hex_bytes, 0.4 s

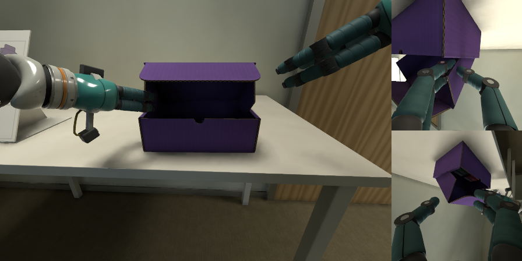R 167 16 283, -54 54 65, -68 16 -71, 66, tips 0 -42 145, 12 41 147, -12 40 146. L -112 91 367, 54 31 79, -82 0 57, 0, tips 0 7 144, 12 -8 148, -12 -7 146. Base. Head 0 24. Camera 200, 0 41 91, 100 0 0

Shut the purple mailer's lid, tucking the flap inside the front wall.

54B82886F6B6A6F58B7A0800800800800800800800800800800800800800800800FFF800800800800800800800800800800800800800800
